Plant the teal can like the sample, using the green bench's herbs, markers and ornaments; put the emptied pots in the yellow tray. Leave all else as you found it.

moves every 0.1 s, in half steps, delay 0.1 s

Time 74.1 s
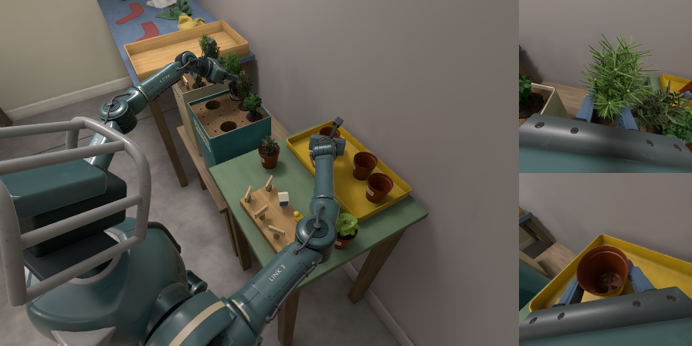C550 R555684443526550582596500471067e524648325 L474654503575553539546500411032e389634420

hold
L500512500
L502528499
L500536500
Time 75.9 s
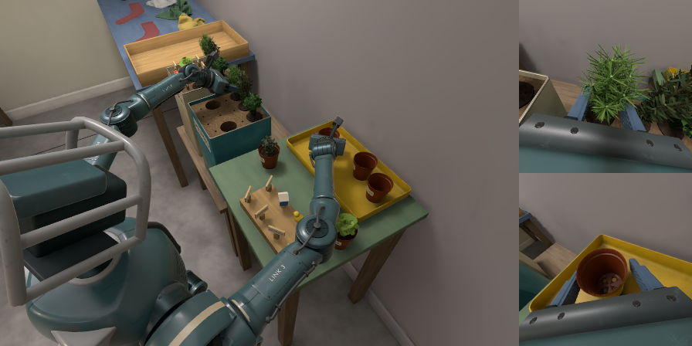C550 R555684443526550582595499470083e524648325 L474665503575553539546500411048e388639420

hold
hold
R500476500500500500513 L495476498500500500529
R499450498 L488448495
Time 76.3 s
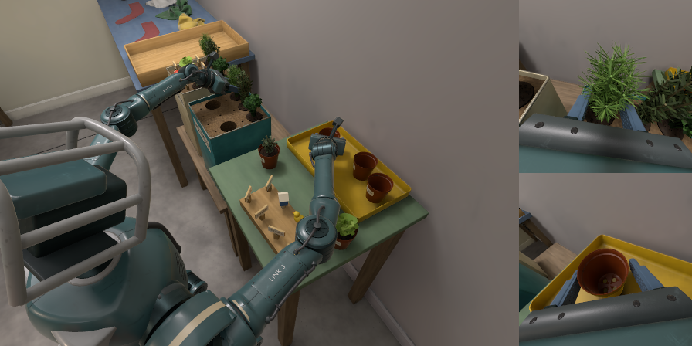C550 R555684443526550582595499470083e524648325 L474665503575553539546500411048e388639420

R497422495 L484420491
R497406495 L480408488
R498396496 L480398488e486446491
R498396496499498498500 L481400485
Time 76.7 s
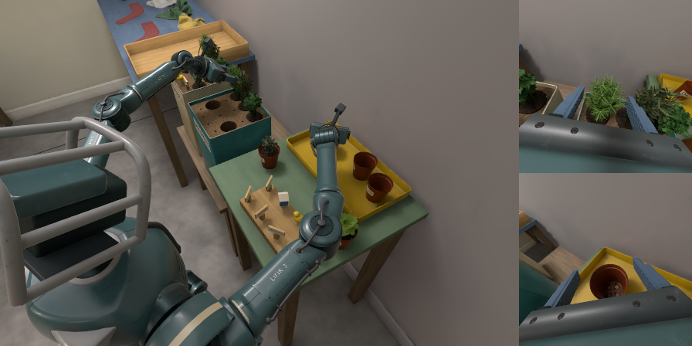C550 R555668442526550582595500470096e526640323 L471649501575553539546500411077e384632420

R498398496 L489410467500504500500
R495398496 L498428446500508500500
R491398491 L514468424500510500500
R486406483500498500500 L528510410498512501500
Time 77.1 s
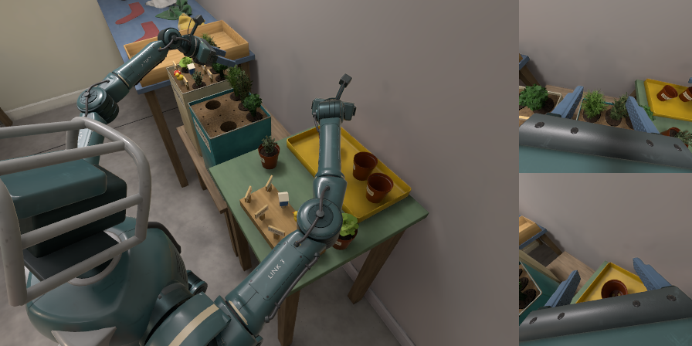C550 R555645441526550582596499471096e524629324 L468630493576553537544500410077e379622418

R471434463500494500500 L534528407498512501500
R453466443500490500500 L534528411500512500500
R442492431498488501500 L535528409500514500500e471498493
R434508424498486501500e552488420 L536530406500514500500
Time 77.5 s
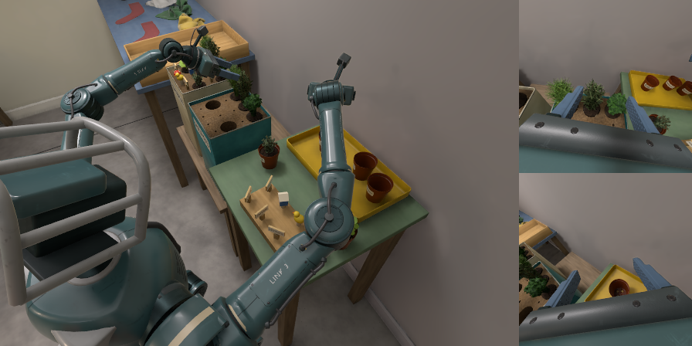C550 R548630433523550583597499475096e529622316 L474634473579553530536500407077e369622417

R429516420500486500500 L536532403500514500500
R431516419501486502500 L536532403500514500500
R429518420498486501500 L536532403498514501500
R429518420498486501500 L535532401498514501500
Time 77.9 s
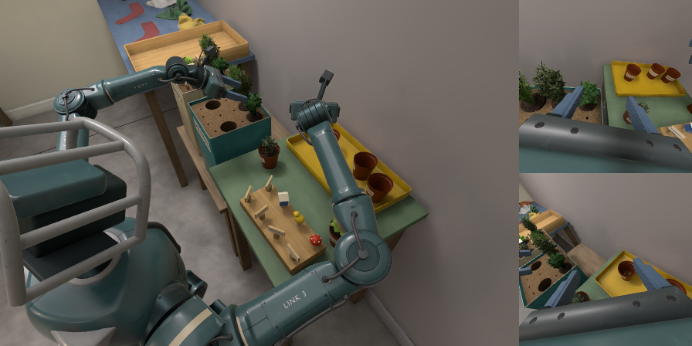C550 R533631417514550586599499485096e539620298 L481641452581554522526500403077e366622416

R428516421498484501500 L535534404500512500500
R428516421498484501500e516502441 L533538409500512500500e516490500
R429516420498486501500e513498443 L526548429500510500500
R429516420498486501500e511504449 L517558452500508500500
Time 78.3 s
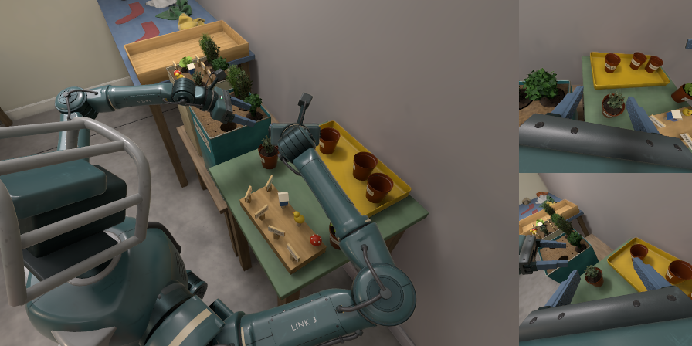C550 R517634399504550586600499495096e543621285 L488649431583554514517500401077e368620416

R430516422500484500500e508506452 L509558475
R431516423500484500500e507504453 L503554489
R440512435499488503500 L501534497
R456510451499492503500
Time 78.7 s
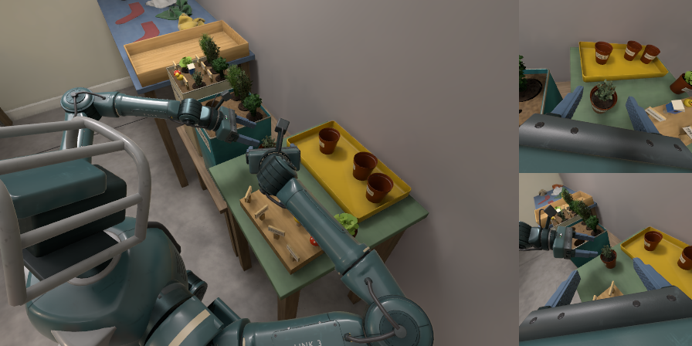C550 R501637382495550587600499506096e545622274 L491661424583554511513500401077e370622417

R473506471498494501500
R490504490
R497502499
hold
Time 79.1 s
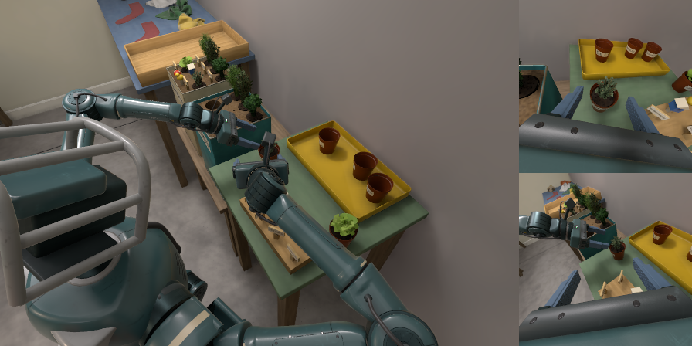C550 R495638375491550586599500510096e545622270 L491663424583554511513500401077e370623417

R500500500
hold
L500500500500500500496
L511510499
L529524498
L540532499500500500496
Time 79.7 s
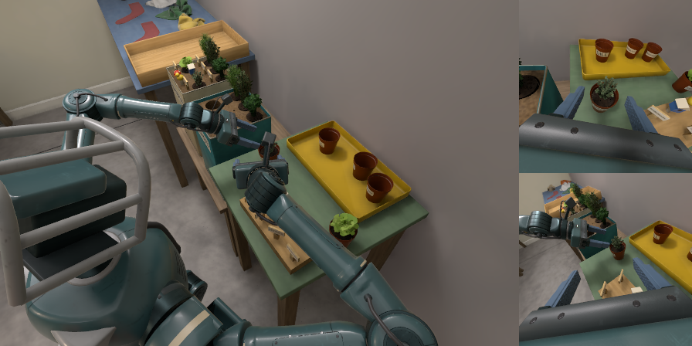C550 R494638375491550586599500510096e545622270 L492663424583554511513500401073e371623417

L544532501
L541528505500500500496
L538526507
L523516506500500500496
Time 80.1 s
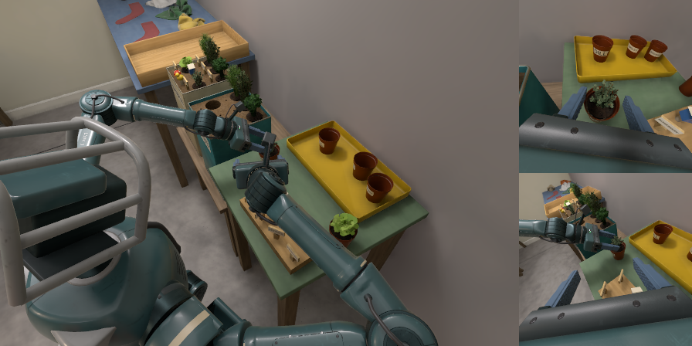C550 R495638375491550586599500510096e545622270 L501670424583554511513500401065e381626419

hold
L502500499500500500496
hold
L500500500500500500496
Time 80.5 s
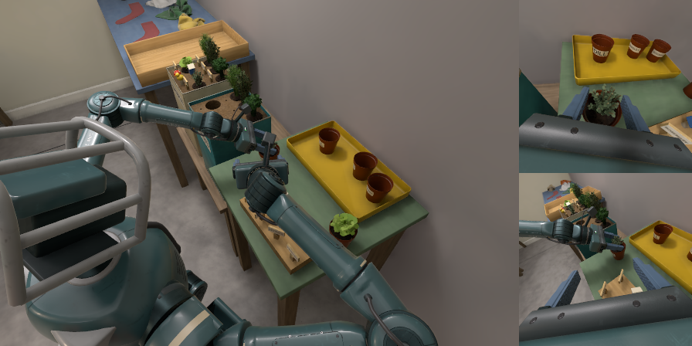C550 R494638375491550586599500510096e545622270 L504672424583554511513500401057e384627419

hold
L500500500500500500496
L500500500
L500500500500500500496
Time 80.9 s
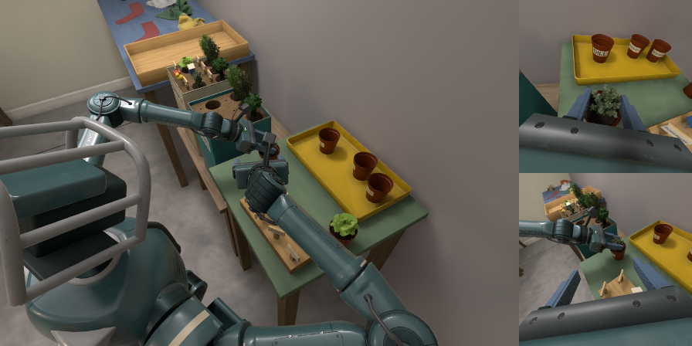C550 R495638375491550586599500510096e545622270 L504672425583554511513500401049e384627419

hold
L500500500500500500496
hold
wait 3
R500498500502500499500 L499478498
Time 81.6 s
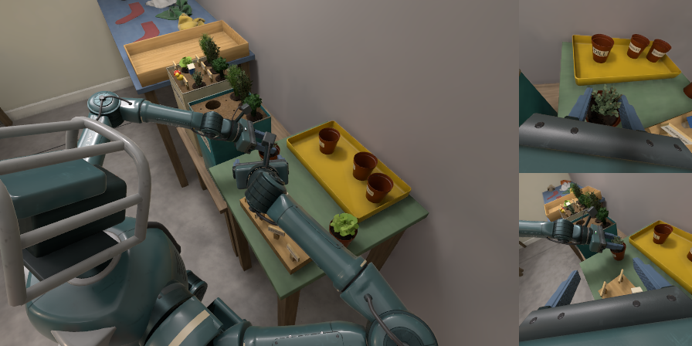C550 R495638375491550586599500510096e545622270 L504672425583554511513500401046e384627419

L498454492500502500500e494472494
R501498497 L496434472500512500500
R501500497 L494428451500522500500
L490428435499528498500
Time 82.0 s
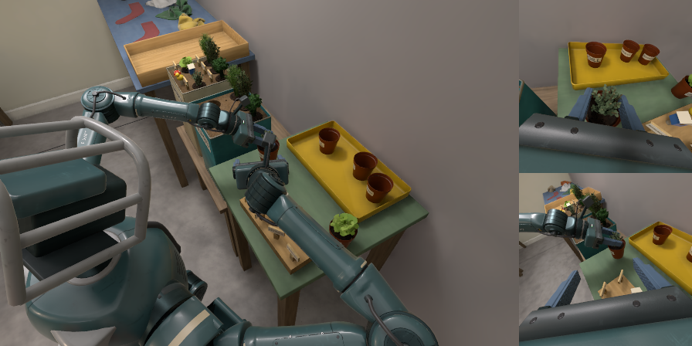C550 R495638375491550586599499510096e545622270 L503662420584555506507500400046e383622418

L487434425499532498500
L487436421500534500500
L487438421500534500500
L485438422499534498500
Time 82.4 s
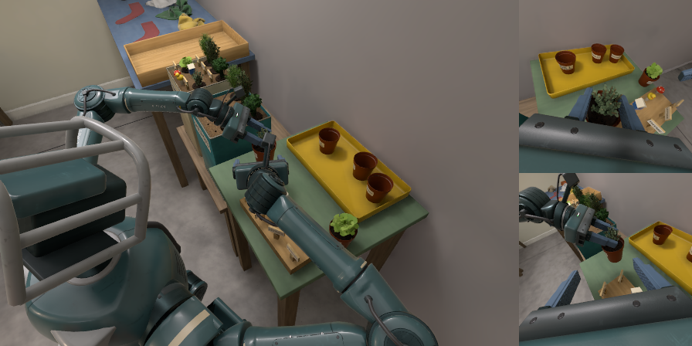C550 R495638375491550586599499510096e545622270 L500647404583555485483500401046e380621418

L486442428499532498500
L489454442500526500500
L493466458500518500500
L497482477499510498500
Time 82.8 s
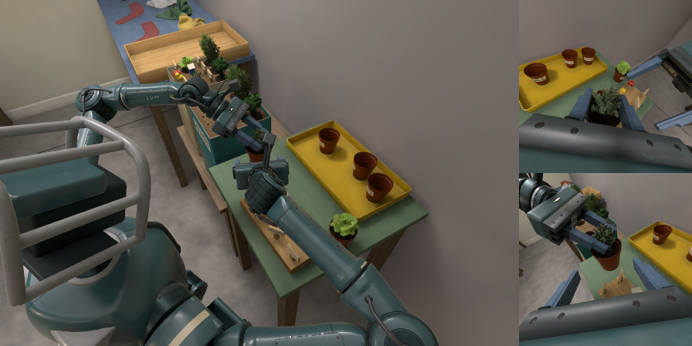C550 R495638375491550586599499510096e545622270 L497636389578554468462499408046e381621418

hold
L500500500500500500500
hold
hold
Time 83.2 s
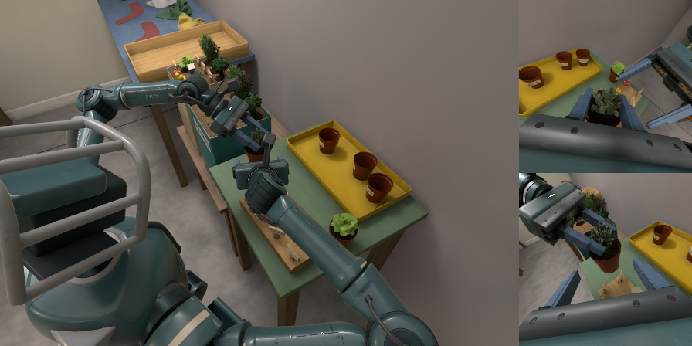C550 R495638375491550586599499510096e545622270 L497635387577554465459500409046e381621418

hold
R500508516501500502487
R499514532
R498520542
R498524547498502501500
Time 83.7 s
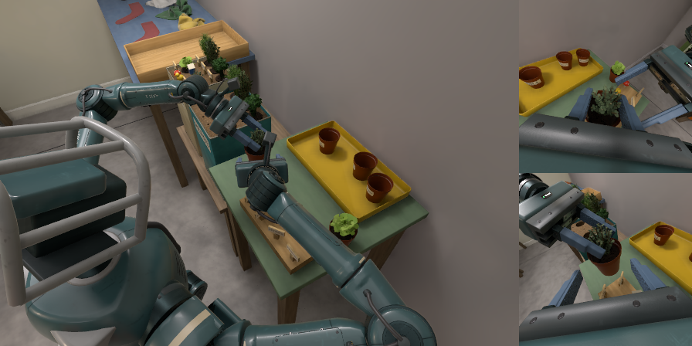C550 R495639379491549586599500510083e546623273 L497635387577554466459500409046e381621418

R497524545
R497524540
R497520536
R496518530e494500526
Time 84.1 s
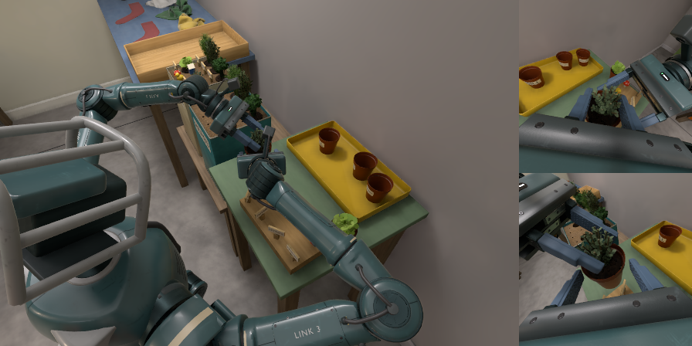C550 R494645389491550586600501510083e545625283 L497635387577554466459500409046e381621418

R498510517e496498514
hold
hold
hold
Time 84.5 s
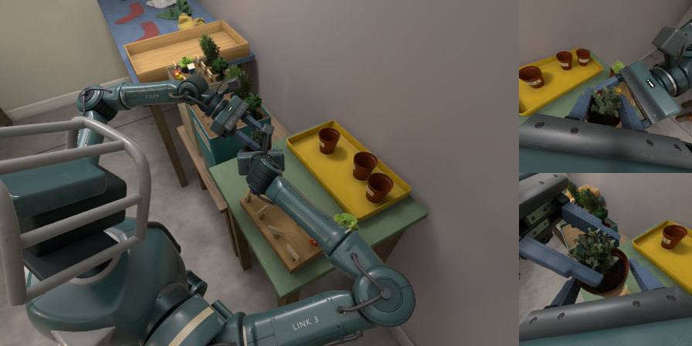C550 R494647393491550586600501510083e544625287 L497635387577554466459500409046e381621417

R500500500500500500481
hold
hold
R500500500
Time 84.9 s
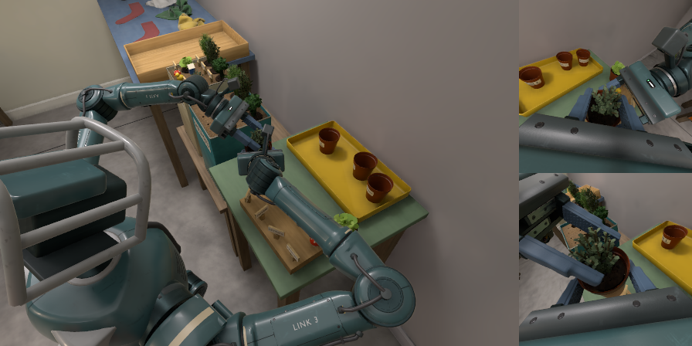C550 R494647393491550586600501510069e544625287 L497635387577554466459500409046e381621417

hold
hold
R500500500500500500494
hold
R500502500
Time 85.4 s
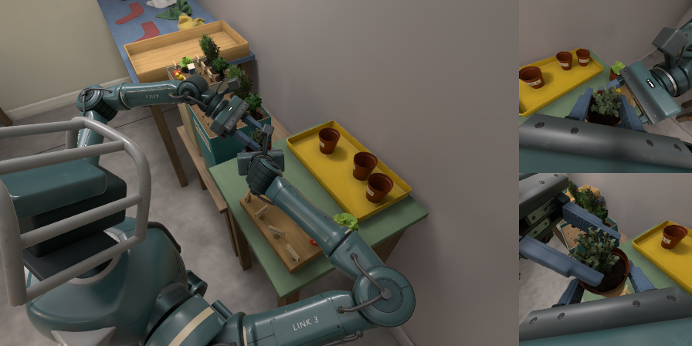C550 R494647393491550586600501510067e544625287 L497635387577554466459500409046e381621417

R500506500
R500510500
R500512500
R500510500
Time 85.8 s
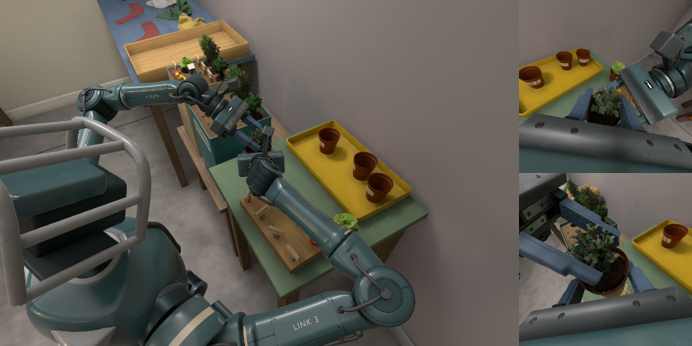C550 R494649393491550586600501510067e544626287 L497635387577554466459500409046e381621417

R500510500
R500508500
hold
hold
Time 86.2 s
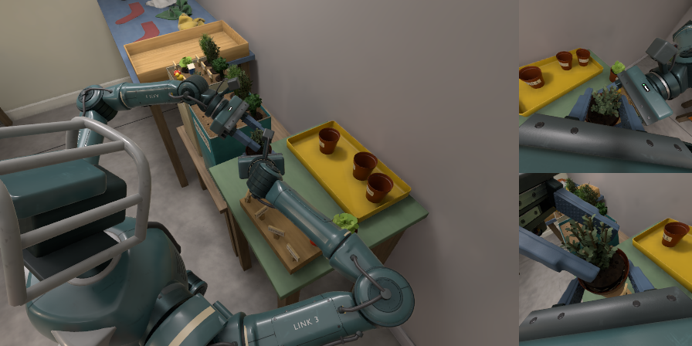C550 R494651393491550586600501510067e544627287 L497635387577554466459500409046e381621417

hold
R500514500 L500486500
R500528500 L500472500
R499532498 L500466500
R499530498 L500466500
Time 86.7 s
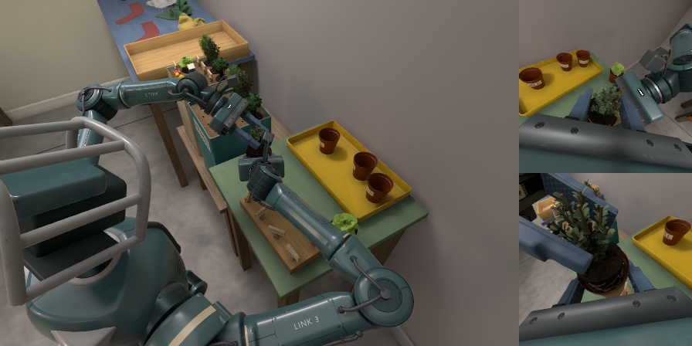C550 R494654393491550586600501510067e545629287 L497632387577554466459500409046e382620417

R500518500 L500466500
R500506500 L500468500e502484495
L500482500e500486496
L500494500
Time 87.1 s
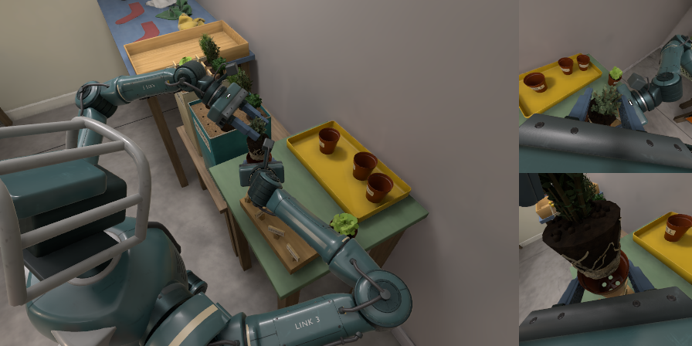C550 R494658393491550586600501510067e545632287 L497624387577554466459500409046e383617416

hold
hold
hold
L488500525
L476500549
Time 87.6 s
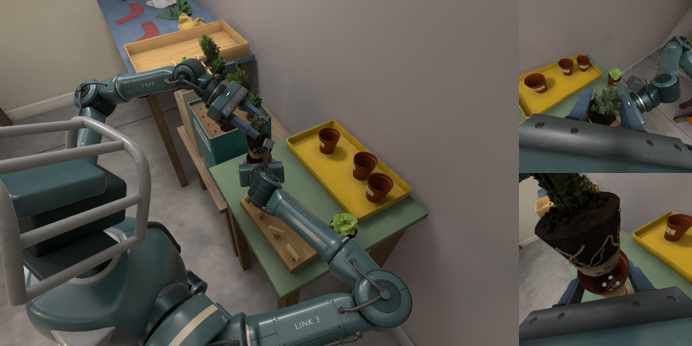C550 R494658393491550586600501510067e545632287 L497624387577554466459500409046e383616416

L465500574500494500500
R501496502 L459504588500486500500
R506480503502502499500 L461512587500474500500
R516468512502504499500 L466518580500466500500
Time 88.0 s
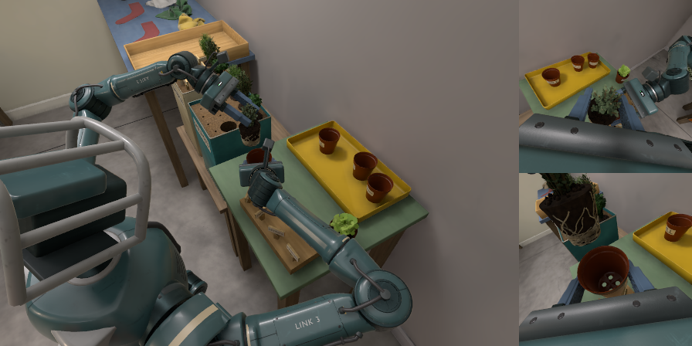C550 R494658393491550586600501510067e545632287 L490624402579554470464500407046e376620417

R542486527500512500500e497490506 L473518567500464500500
R568514545500520500500e498504513 L477518558500464500500
R581528554501524502500e497516520 L478520555501462502500e466488487
R583532553501526502500e495522525 L478520555501462502500
